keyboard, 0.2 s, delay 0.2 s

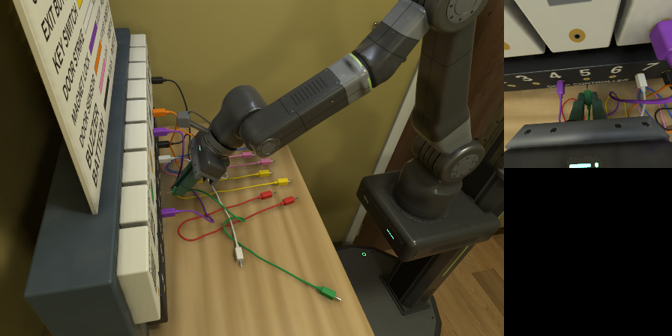R -115 555 525, -58 81 -13, -22 1 98, 13. Camera 643, 5 68 73, 100 -7 0

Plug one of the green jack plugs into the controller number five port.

> a5 s1 x13
